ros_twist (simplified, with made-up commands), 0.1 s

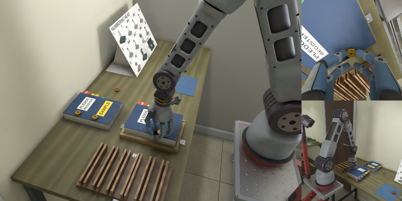R 654 39 82, 4 5 -100, -83 55 -1, 20, tips 18 -18 147, 18 18 147, -18 11 145, -18 -12 145. Base. Camera 548 630 747, 18 -74 -65, -96 -27 5

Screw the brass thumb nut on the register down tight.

twist: {linear: {x: 0.022, y: -0.020, z: 0.000}, angular: {x: 0.02, y: -0.08, z: -1.94}}
gripper: {position: 0.004}
thumb: {thumb_x: -0.001, thumb_y: 0.017, thumb_z: -0.012}
index: {index_x: 0.000, index_y: -0.020, index_z: -0.012}
middle: {middle_x: 0.000, middle_y: -0.019, middle_z: -0.004}
ring: {ring_x: 0.000, ring_y: 0.028, ring_z: -0.011}
cmd_vel: {linear: {x: 0.000, y: 0.000}, angular: {z: 0.00}}
